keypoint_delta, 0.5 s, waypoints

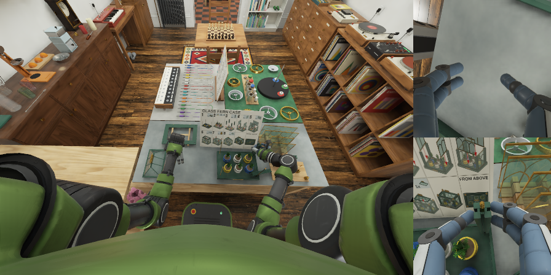R 333 784 398, 5 65 76, 100 -3 -4, 21, tips 0 -19 144, 12 20 146, -12 19 146. L -183 884 357, -1 94 -33, -30 31 90, 55, tips 0 36 145, 12 -36 147, -12 -36 146. Base. Camera 951, 0 86 51, 100 0 0

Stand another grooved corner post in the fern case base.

R507467512496498504521498498t500493500i500504500m500506501 L500500500499501504502498496t500500500i500500500m500500500 B500500500
